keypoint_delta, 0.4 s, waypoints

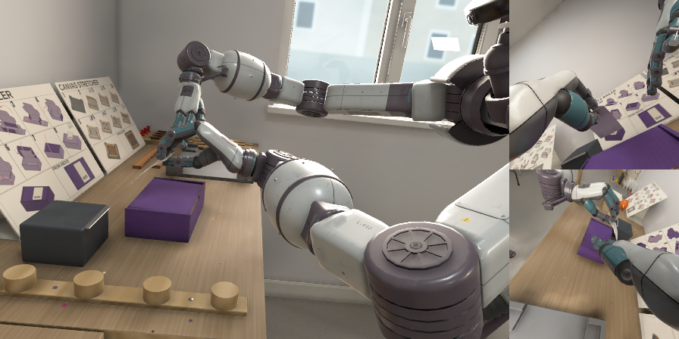R -158 248 1080, 11 99 12, -17 14 -98, 35, tips 73 128 92, 38 177 120, 6 189 126. L -173 227 811, -90 44 1, 44 90 0, 0, tips 21 -48 152, 30 -65 154, 6 -66 154. Base. Camera 1227, 3 28 96, 99 -10 0

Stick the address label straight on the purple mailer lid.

R501499501500500501497500493t500500500i500501499m499501499 L516503530507510500501502500t500498500i500502499m500501500 B500500500
